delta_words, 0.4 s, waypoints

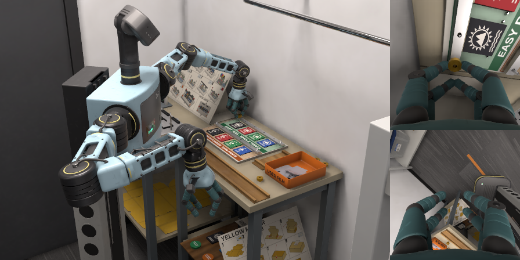R 15 827 1190, 17 98 -4, -96 17 23, 30, tips 19 -23 131, 19 23 131, -19 23 131, -19 -23 131. L 178 987 2193, -6 100 7, -77 0 -64, 19, tips 19 17 131, 19 -18 131, -19 -7 127, -19 5 127. Base. Camera 1018, -1 44 90, 100 2 0

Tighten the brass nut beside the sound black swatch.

R right 0 tipaway 0 open 1t500500500i500501501m500500500r500499499 L left 6 near 8 ccw 28 open 8t500504500i500495500m500496500r500504500 B500500500
